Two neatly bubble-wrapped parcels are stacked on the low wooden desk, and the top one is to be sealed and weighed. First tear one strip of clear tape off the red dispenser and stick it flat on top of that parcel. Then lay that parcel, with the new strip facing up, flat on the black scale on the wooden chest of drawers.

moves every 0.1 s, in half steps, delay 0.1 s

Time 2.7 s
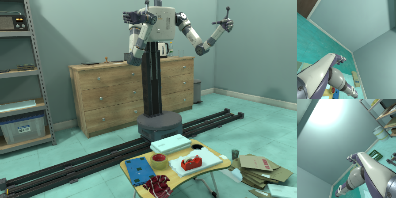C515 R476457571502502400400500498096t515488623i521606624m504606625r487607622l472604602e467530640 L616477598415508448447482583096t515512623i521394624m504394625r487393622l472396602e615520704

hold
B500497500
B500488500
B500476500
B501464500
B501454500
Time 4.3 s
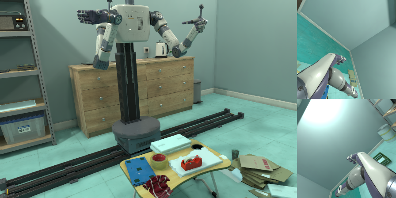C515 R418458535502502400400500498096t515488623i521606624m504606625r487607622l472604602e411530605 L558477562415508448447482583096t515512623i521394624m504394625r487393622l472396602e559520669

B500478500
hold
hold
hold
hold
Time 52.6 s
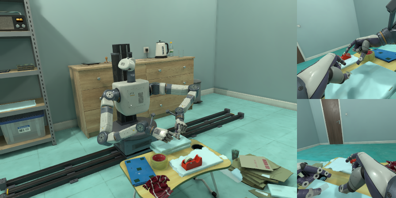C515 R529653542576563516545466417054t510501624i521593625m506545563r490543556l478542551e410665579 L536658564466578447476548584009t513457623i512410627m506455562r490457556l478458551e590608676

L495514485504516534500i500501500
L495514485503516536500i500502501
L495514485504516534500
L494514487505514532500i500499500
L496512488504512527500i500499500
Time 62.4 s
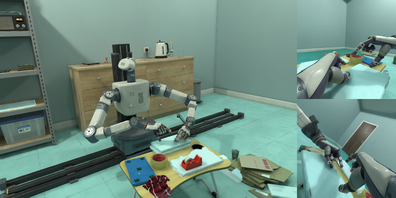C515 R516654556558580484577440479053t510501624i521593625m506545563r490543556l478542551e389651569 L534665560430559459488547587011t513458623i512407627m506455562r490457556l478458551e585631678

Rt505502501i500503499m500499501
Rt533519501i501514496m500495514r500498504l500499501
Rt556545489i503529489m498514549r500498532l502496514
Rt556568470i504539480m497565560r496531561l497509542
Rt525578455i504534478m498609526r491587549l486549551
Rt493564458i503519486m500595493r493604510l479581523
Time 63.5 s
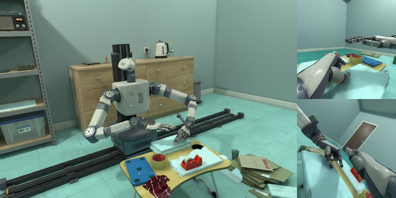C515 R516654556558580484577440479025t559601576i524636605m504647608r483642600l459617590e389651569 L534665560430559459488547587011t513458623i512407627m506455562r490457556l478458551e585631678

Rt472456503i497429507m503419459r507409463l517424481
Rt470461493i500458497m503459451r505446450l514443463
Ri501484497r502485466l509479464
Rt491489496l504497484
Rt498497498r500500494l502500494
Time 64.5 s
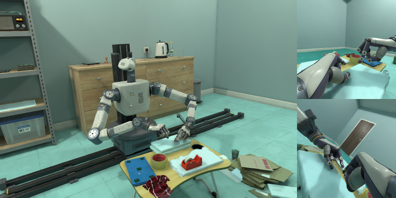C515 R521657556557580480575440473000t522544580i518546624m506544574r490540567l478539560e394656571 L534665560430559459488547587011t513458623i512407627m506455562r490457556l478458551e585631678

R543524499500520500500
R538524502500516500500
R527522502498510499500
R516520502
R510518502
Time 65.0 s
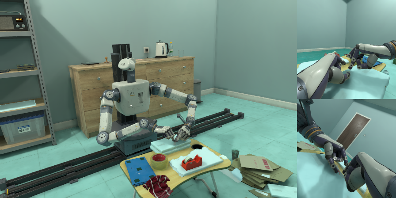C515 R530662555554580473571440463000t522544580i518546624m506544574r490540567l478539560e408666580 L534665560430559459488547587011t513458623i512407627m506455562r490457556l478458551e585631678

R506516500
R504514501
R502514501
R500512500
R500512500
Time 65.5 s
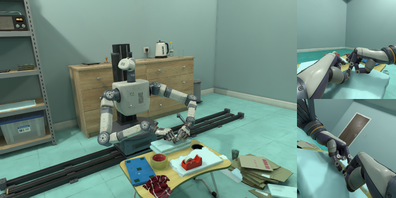C515 R531666556554580472571439463000t522544580i518546624m506544574r490540567l478539560e409668582 L534665560430559459488547587011t513458623i512407627m506455562r490457556l478458551e585631678

R500512500
R500512500 L500500500
Ri500503501
R500512500501500503500
Ri499503501
Ri499503501
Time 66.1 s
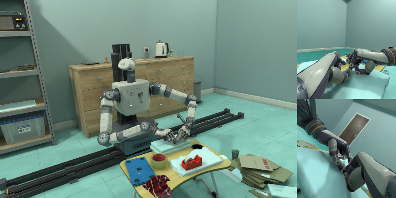C515 R531667556554579472571439464000t521544580i518547624m506544574r490540567l478539560e409668583 L534665560430559459488547587012t513458623i512407627m506455562r490457556l478458551e585631678

hold
R501510498
hold
hold
R501512498i500499500
R501514498
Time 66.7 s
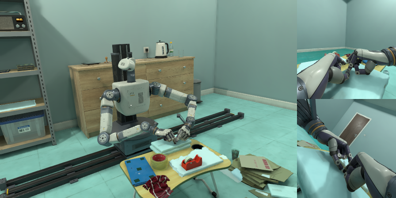C515 R531667556554580472571439464000t521544580i517549625m506544574r490540567l478539560e409668582 L534665560430559459488547587011t512458623i512407627m506455562r490457556l478458551e585631678

R501516498
hold
R501518498
R501520496i500498499 Li502497500
hold
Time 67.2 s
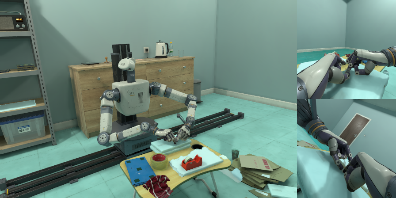C515 R531667556554579472570439464000t521544580i517550625m506544574r490540567l478539560e408668583 L534665560430559459488547587011t513458623i512407627m506455562r490457556l478458551e585631678

Li502497500
R501520498i501495499 L501502503i502497500
Ri501496499 L502502505i503497500
Ri501495499 L502502507
Ri500496499 L502502507i503498500
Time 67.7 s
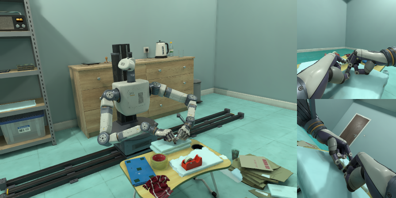C515 R531667556555579472570439464000t521544580i517550625m506544574r490540567l478539560e408668583 L534665561430559459488547587014t513458623i515402626m506455562r490457556l478458551e585631679

L502502505i503498500
Ri500496499 L504502506
Li503498500
Li503498500
Li502498500
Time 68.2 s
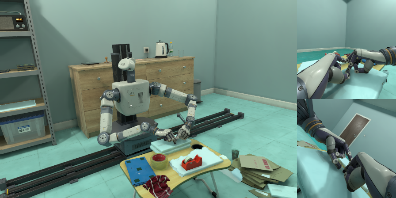C515 R531667556555579472570439464000t521544580i517549625m506544574r490540567l478539560e408668583 L535665563430559459488547587015t513458623i519400626m506455562r490457556l478458551e585631680

Li501498500
Li501498499
Ri501496499 L502500501i501498499
L503500503
L506500507
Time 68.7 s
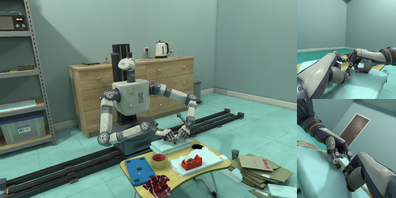C515 R531667556555579472570439464000t521544580i517549625m506544574r490540567l478539560e409668583 L535665563430559459488547587014t513458623i520401626m506455562r490457556l478458551e585631680

Ri501495498 L506502507i501497500
L508502507
Ri500494498 L506502507
L508502507i500498499
L506502507
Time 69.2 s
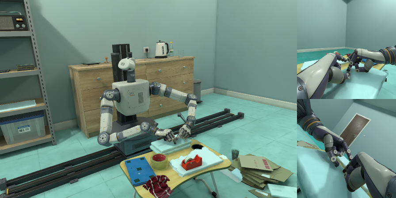C515 R531667556555579472570439464000t521544580i517549625m506544574r490540567l478539560e408668583 L537664565430559459488547587016t513458623i521398625m506455562r490457556l478458551e586630682

L506504507
Ri501494498 Li500501500
hold
Ri501493498 Li500502500
Li500502500
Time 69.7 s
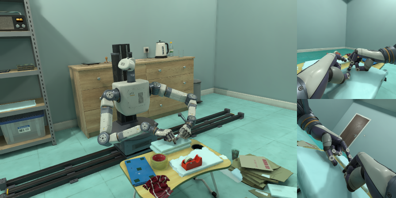C515 R531667556555579472570439464000t521544580i517549625m506544574r490540567l478539560e409668583 L537665566430559459488547587015t513458623i521399625m506455562r490457556l478458551e586630683

hold
Li500503501
Ri501493497 L501502498i500503501
Ri501492497
Li501500500
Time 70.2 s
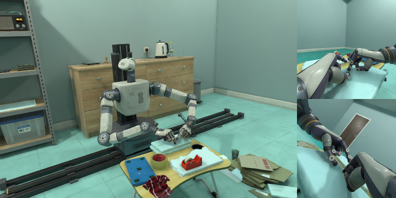C515 R531667556555579472570439464000t521544580i517549625m506544574r490540567l478539560e409668583 L537665566430559459488547587013t513458623i521403626m506455562r490457556l478458551e586630683

Li500499500
hold
hold
Li500499500
Ri501491497 L502504501
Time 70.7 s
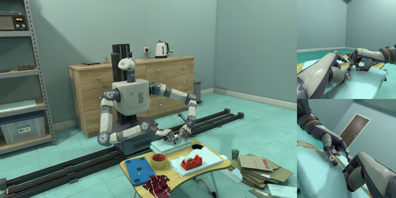C515 R531667556555579472570439464000t521544580i517549625m506544574r490540567l478539560e409668583 L537665566430559459488547587014t513458623i521402626m506455562r490457556l478458551e586630683

L505504508
L509502514i500499500
Ri501493497 L509500516
L509500514i500498499
Ri501494498 L511502515i500498499
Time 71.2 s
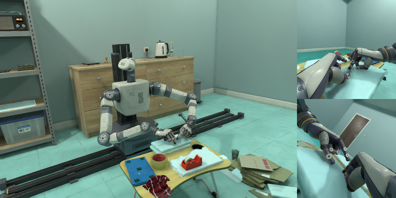C515 R531667555555579472570439464000t521544580i517547624m506544574r490540567l478539560e409668583 L539665568430559459488547587015t513458623i521400626m506455562r490457556l478458551e586630686

L513498516
L515494517i500501500
L523486519
L533476521i500502501
L537472521i500502501
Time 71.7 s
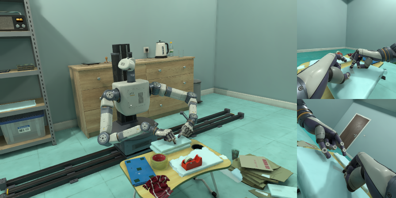C515 R531667555555579472570439464000t521544580i517548625m506544574r490540567l478539560e409668583 L543663573430559459488547587015t513458623i521400625m506455562r490457556l478458551e587628690

L534472517i500501500
L525482512i500499500
L513490505
L504500501i500500499
L500502500i500498499
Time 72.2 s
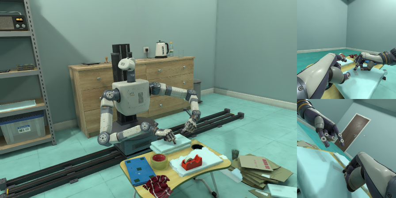C515 R531667555555579472570439464000t521544580i517548625m506544574r490540567l478539560e409668583 L549657576430559459488547587015t513458623i521399625m506455562r490457556l478458551e589623695

Li500499500
Li500503501
R500508500 Li500502501
R500494500 Li500499500
R501488509 Li500498499
R504490519e507500498 Li500498499
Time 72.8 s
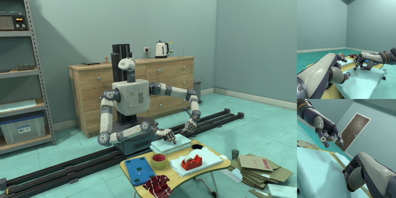C515 R531666555554580472571440464000t521544580i517546624m506544574r490540567l478539560e409668582 L549658576430559459488547587015t513458623i521400626m506455562r490457556l478458551e589623695

R505502521i500498499e504504506 Li500498499
R504514512i500501500 Li500501500
R502520505i500502501
R499520502i499505502
R500520500i500502501 Li500502501
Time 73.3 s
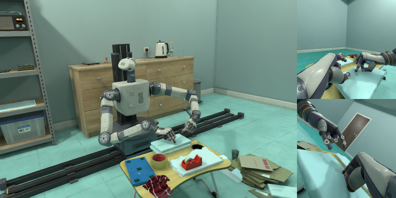C515 R532667559554580472571439464000t521544580i518545623m506544574r490540567l478539560e410669583 L549657576430559459488547587015t513458623i521400625m506455562r490457556l478458551e589623695

Ri499503501 Li500502500
R501506498
R501492498 Li500500499
R502488505i500498499 Li500502500
R504490517 Li500503501
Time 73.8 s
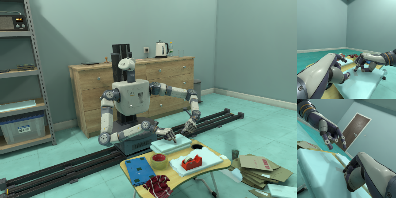C515 R532667559554580473571440463000t521544580i517550625m506544574r490540567l478539560e410669583 L549658576430559459488547587014t513458623i521402625m506455562r490457556l478458551e589623695

R504502519 Li500504501
R502514511i500499500 Li500502500
R500520504i500500501
R501518503i500502501
R500518500i500499500 Li500501500
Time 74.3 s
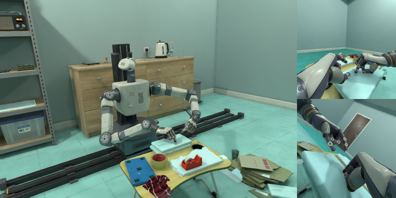C515 R533667562554580472571440464000t521544580i517549625m506544574r490540567l478539560e411670585 L549657576430559459488547587012t513458623i521406625m506455562r490457556l478458551e589623695

hold
R501504498i500497499
R501492498
R503488508i501496499
R504488517i501496499
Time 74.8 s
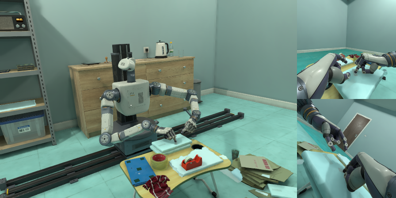C515 R533667562554580472571440464000t521544580i517550625m506544574r490540567l478539560e411670585 L549658576430559459488547587011t514457623i521407625m506455562r490457556l478458551e589623695

R504500519i500499500
R502514511
R502520505
R501520503i500501500
R500520500
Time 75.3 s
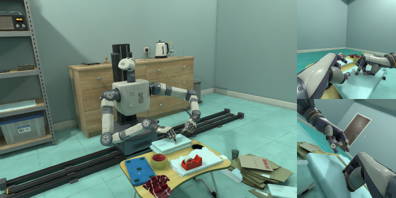C515 R533667565554580472571440464000t521544580i517547624m506544574r490540567l478539560e412672587 L549657576430559459488547587011t514457623i521407625m506455562r490457556l478458551e589623695

Ri500501500
hold
hold
R503498499 L508486484
R501478496e509488482 L517470466
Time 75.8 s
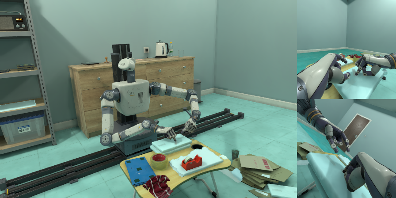C515 R533667565554579472570439464000t521544580i517548625m506544574r490540567l478539560e412672588 L549657576430559459488547587011t514457623i521407625m506455562r490457556l478458551e589623695

R497460486504502501500e509482471 L522460442498496493500
R490452470506506500500i500501500e506476468 L518462425498494484500
R480456441515512499500i500501500 L506478419497490475500
R473464415522516500500 L493496422495486468500
R468468400525518501500i500501500 L485510428494484466500
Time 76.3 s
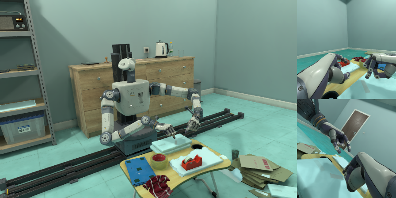C515 R532659560552581474569442458000t521544580i518546624m506544574r490540567l478539560e413668582 L553650562437564456489549586011t514457623i521407625m506455562r490457556l478458551e590617683

R468468400526518499500 L482512429495484464500
R465466395526518499500i500501500 L483512427495484464500
R467468395526518499500 L485512428495484464500
R473476393526520499500i500501500 L484514430495484464500
R482488390528522500500 L484514430495486464500
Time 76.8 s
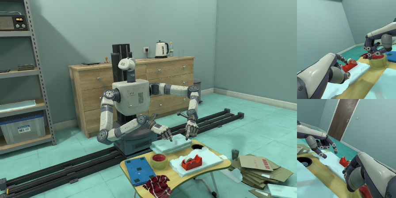C515 R523650532549586487560455434000t521544580i518545624m506544574r490540567l478539560e412659572 L550654541468577445495556583011t514457623i521407625m506455562r490457556l478458551e587608665

R499508392530522501500e517480485 L485512432494486466500e458454413
R512522395530522501500e548464476 L486512437495486468500e454458418
R525536402528522500500i499500500 L488508448497488475500
R530538411525520501500 L492508465498492482500
R527536431519516501500i500502501 L496504481
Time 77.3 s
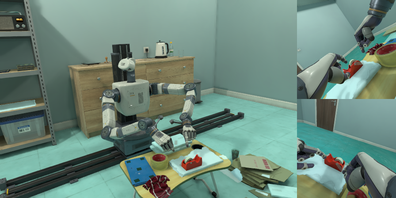C515 R525654506548588500546475415000t521544580i518545624m506544574r490540567l478539560e421650566 L548656526495580440501560580011t514457623i521407625m506455562r490457556l478458551e577598645

R518524453513512501500i500502501 L498502495500498496500
R509512476i500502501
R504506491
hold
hold
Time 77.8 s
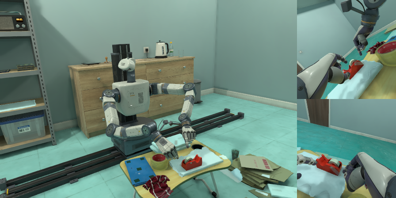C515 R528659497548588504540483410000t521544580i518547624m506544574r490540567l478539560e430645564 L548657524499580440502560580011t514457623i521407625m506455562r490457556l478458551e575597642

hold
hold
hold
L500498500
hold
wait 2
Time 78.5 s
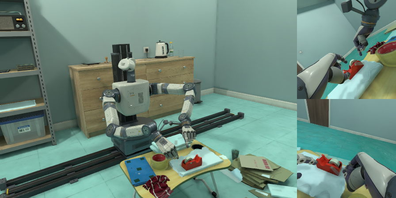C515 R528659498547588504540482410000t521544580i518548624m506544574r490540567l478539560e430645565 L548657524499580440502560580011t514457623i521407625m506455562r490457556l478458551e575597642

Ri500501500
Rt499500507i498509502
Rt498491529i498522504
Rt495467543i497542503
Rt495449535i499548498l501500500
Rt496454516
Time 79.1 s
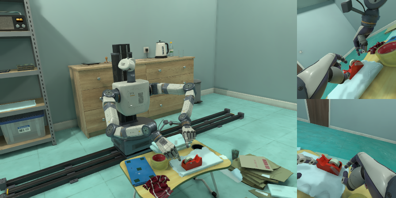C515 R528659498547588504540482410005t519537608i515569628m506544574r490540567l478539560e430645565 L548657524499580440502560580011t514457623i521407625m506455562r490457556l478458551e575597642

Rt498471501i500518496
Ri500507498
Rt500495499
hold
Rt500499500
hold
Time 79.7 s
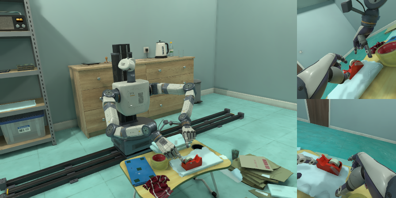C515 R528659498547588504540482410071t515488623i515605624m506544574r490540567l479539560e430645565 L548657524499580440502560580011t514457623i521407625m506455562r490457556l478458551e575597642

Rt500515501i500490501
R500504500t500511501i500488501
R500506500t500512501i500488501
R501508498t500511500i500487500
R501506498t500512500i500487500
R501506498t500512500i500488500
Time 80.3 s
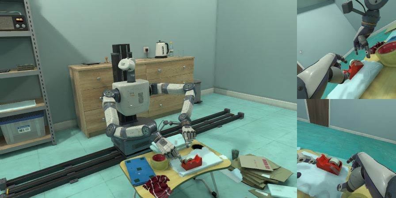C515 R528660497547588504540482410050t515503625i515590625m506544574r490540566l479539560e430645565 L548657524499580440502560580011t514457623i521407625m506455562r490457556l478458551e575597642

R500506500t500511500i500488500
R500506500t500510500i500488500
R500506500t500509500i500488500
R501506498t500509500i500495500
R501508498t500509500i500495500
